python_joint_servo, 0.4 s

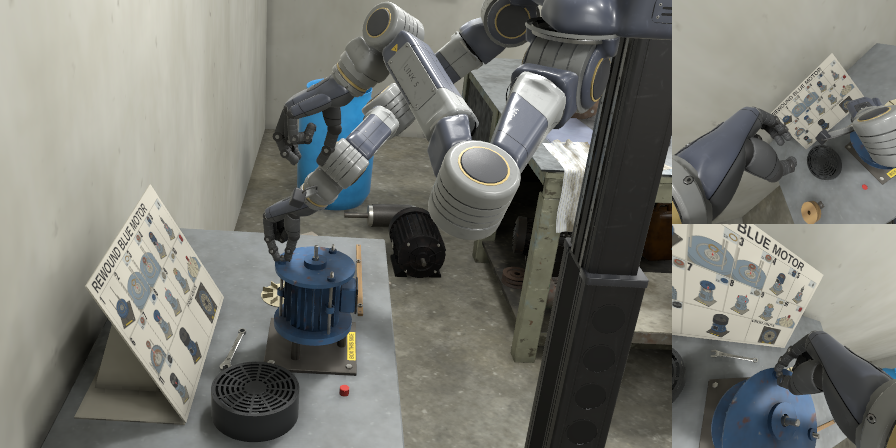R joints 5 45 -82 75 8 -92 100, 491 -5 207, 0 0 -100, 86 -50 0, 0, tips 9 38 125, 22 54 126, 7 45 75, -10 42 67, -22 40 60. L joints 54 74 -70 123 55 -92 48, 443 165 472, 2 1 -100, -98 17 -2, 26, tips 15 -27 124, 24 -67 125, 7 -67 125, -10 -40 66, -21 -39 59. Torso joints 819. Base. Camera 406 1308 898, -1 -90 -43, -100 -2 5
right.servo_j([0.085, 0.789, -1.430, 1.314, 0.146, -1.600, 1.753])
right.gripper.move(0.000)
right.move_thumb(0.009, 0.038, 0.125)
right.move_index(0.022, 0.054, 0.126)
right.move_middle(0.007, 0.045, 0.075)
right.move_ring(-0.010, 0.042, 0.067)
right.move_little(-0.022, 0.040, 0.060)
left.servo_j([0.939, 1.287, -1.223, 2.153, 0.966, -1.599, 0.841])
left.gripper.move(0.026)
left.move_thumb(0.015, -0.027, 0.124)
left.move_index(0.024, -0.067, 0.125)
left.move_middle(0.007, -0.067, 0.125)
left.move_ring(-0.010, -0.040, 0.066)
left.move_little(-0.021, -0.039, 0.059)
torso.move(0.819)
base.move(0.000, 0.000, 0.000)

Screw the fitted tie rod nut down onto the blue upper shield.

right.servo_j([0.084, 0.789, -1.429, 1.313, 0.146, -1.600, 1.753])
right.move_thumb(0.018, 0.046, 0.122)
right.move_index(0.017, 0.048, 0.122)
right.move_little(-0.021, 0.040, 0.059)
